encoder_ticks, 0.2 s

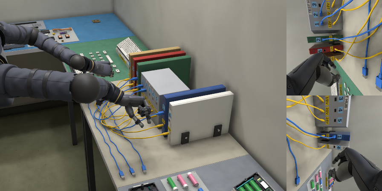R joints 95 38 -122 108 25 -79 54, 598 -254 160, 28 -70 -66, 93 36 1, 11, tips 15 29 125, 15 65 125, 7 44 74, -10 40 66, -21 39 59. L joints 55 50 -80 108 2 -72 28, 593 291 106, 38 67 -64, -88 48 -1, 11, tips 15 -29 124, 15 -65 126, 6 -44 74, -10 -40 66, -22 -39 60. Torso joints 781. Base. Camera 167 -1375 983, 31 81 -50, 94 -35 1
3134,2479,663,3281,2330,1149,2667,11,15,29,125,15,65,125,7,44,74,-10,40,66,-21,39,59,2669,2621,1135,3275,2069,1234,2370,11,15,-29,124,15,-65,126,6,-44,74,-10,-40,66,-22,-39,60,781,0,0,2048

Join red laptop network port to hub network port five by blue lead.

3122,2478,664,3250,2363,1094,2707,11,15,28,125,15,66,126,6,44,74,-10,41,66,-21,39,59,2668,2573,1137,3251,2069,1126,2414,11,15,-29,124,15,-65,126,6,-44,74,-10,-40,66,-21,-39,60,785,0,0,2048
